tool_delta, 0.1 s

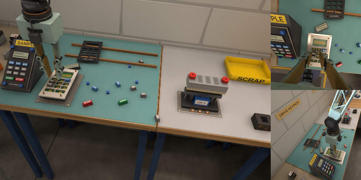R -295 581 675, 0 100 0, 99 0 -15, 33. Camera 669, 5 70 71, 100 -6 0

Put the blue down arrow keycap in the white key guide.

R515548494500500515500
